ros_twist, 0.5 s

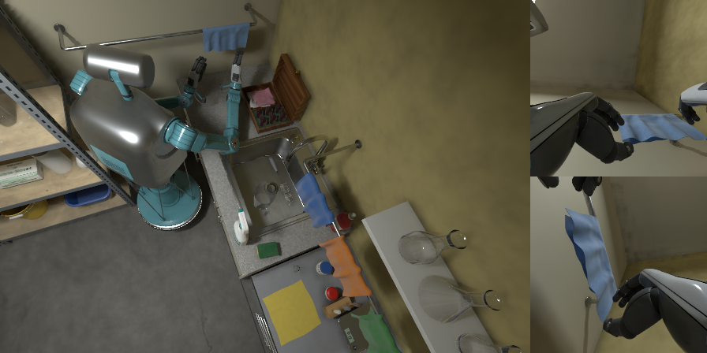R 653 -174 254, 95 26 16, -15 -5 99, 33, tips 15 23 125, 21 71 125, 4 71 125. L 510 -46 250, 96 -3 27, 27 6 -96, 33, tips 15 -23 124, 21 -71 125, 4 -71 125. Base. Camera -368 -679 1278, 42 6 -91, 45 -88 15

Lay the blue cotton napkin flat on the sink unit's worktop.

right_twist: {linear: {x: 0.017, y: 0.002, z: 0.007}, angular: {x: 0.05, y: -0.12, z: 0.03}}
right_gripper: {position: 0.036}
right_thumb: {thumb_x: 0.000, thumb_y: -0.004, thumb_z: 0.000}
right_index: {index_x: 0.000, index_y: 0.002, index_z: 0.000}
right_middle: {middle_x: 0.000, middle_y: 0.004, middle_z: 0.000}
left_twist: {linear: {x: 0.013, y: 0.002, z: 0.017}, angular: {x: 0.03, y: -0.12, z: 0.02}}
left_gripper: {position: 0.036}
left_thumb: {thumb_x: 0.000, thumb_y: 0.005, thumb_z: 0.000}
left_index: {index_x: 0.000, index_y: -0.004, index_z: 0.000}
left_middle: {middle_x: 0.000, middle_y: -0.002, middle_z: 0.000}
cmd_vel: {linear: {x: 0.000, y: 0.000}, angular: {z: 0.000}}
